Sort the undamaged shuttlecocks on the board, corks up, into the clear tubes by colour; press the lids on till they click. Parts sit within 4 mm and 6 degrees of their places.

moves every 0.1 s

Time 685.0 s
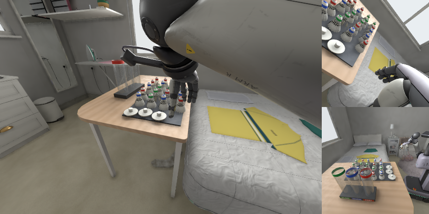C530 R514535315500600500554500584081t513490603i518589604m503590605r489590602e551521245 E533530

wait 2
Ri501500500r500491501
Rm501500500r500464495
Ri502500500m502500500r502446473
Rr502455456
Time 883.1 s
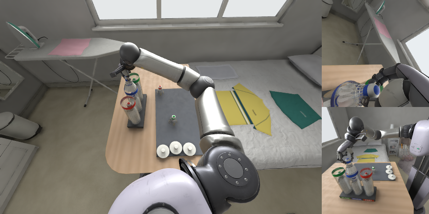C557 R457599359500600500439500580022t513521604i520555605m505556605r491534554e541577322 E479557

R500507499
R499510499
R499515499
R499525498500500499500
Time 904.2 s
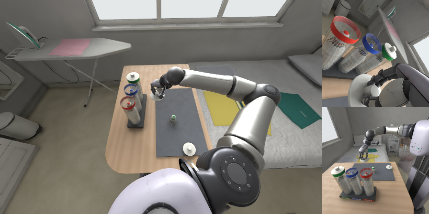C557 R493615348500600500428500569019t512522605i520552606m505555605r492534553e583570305 E479557

R442469531500510500500
R436475525500510500500e437511537
R433481520501509500500e434514532
R432491513500509500500e433515526
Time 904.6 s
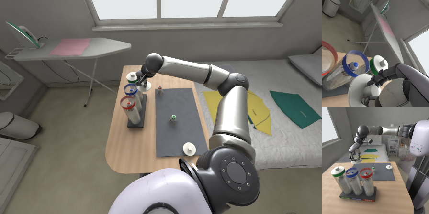C557 R474607357501600500435501576019t512522605i520552606m505555605r492534553e564569317 E479557

R436497508500508501500
R447502504
R460505502
R476507501501501500500
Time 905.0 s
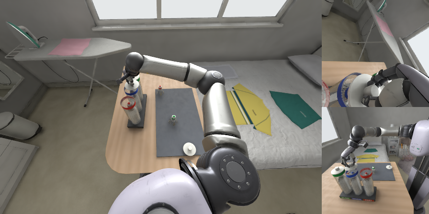C557 R458607359500600499440501580019t512522605i520552606m505555605r492534553e547571322 E479557

R488508500
R495506499
hold
hold
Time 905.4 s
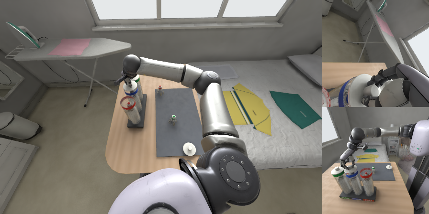C557 R456609359500600500440500580019t512522605i520552606m505555605r492534553e544571322 E479557

Rt502504499i500497499r500501499
hold
hold
R500502498501500502500
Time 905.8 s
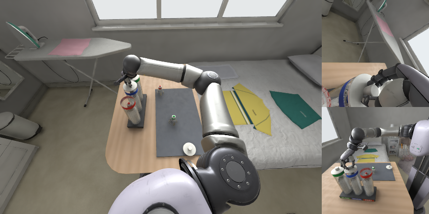C557 R456610359500600500440500580019t513522605i520552606m505555605r492535552e544571322 E479557

R499504497502500503500
R499506497
R499506498
R499505498
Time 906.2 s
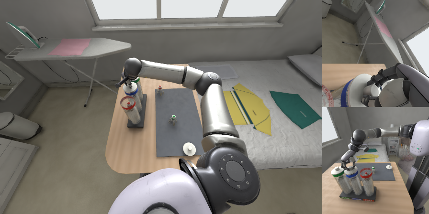C557 R456611358497600501440498580019t513522605i520552606m505555605r492535552e545573322 E479557

R500505498
hold
hold
R499500499t500504499
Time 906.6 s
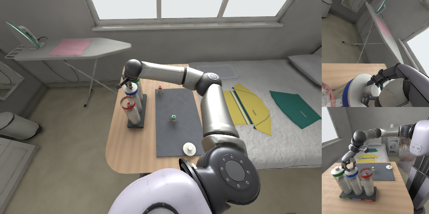C557 R456613358497600501440497580019t513522605i520552606m505555605r492535552e545573322 E479557

hold
hold
hold
R499505499
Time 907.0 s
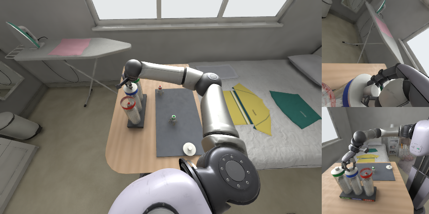C557 R456613358497600501440498580019t513522604i520552606m505555605r492535552e545573322 E479557

R500512499
R500517499
R500522499
R499523499
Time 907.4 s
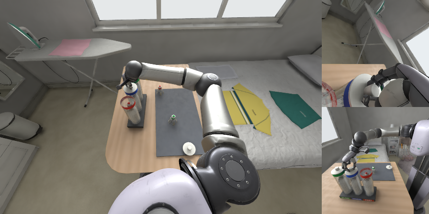C557 R455614359496600502440496580018t513523604i520552606m505556605r492535552e544574323 E479557

R499521500
R499515500e502510499
R499507500e500504500
R499502500e500501500
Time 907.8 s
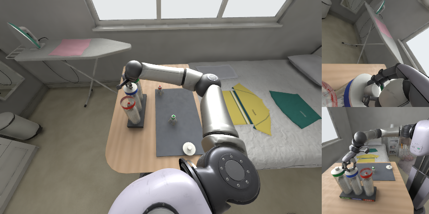C557 R456613359497600502440497580019t513523604i520552606m505556605r492535552e545574323 E479557

R499496500e500499500
R499492499e500497500
R500489499
R500489498
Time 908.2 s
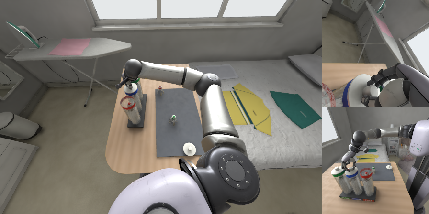C557 R456612358498600501440498580019t513522604i520552606m505555605r492535552e545574321 E479557

hold
hold
hold
hold
hold
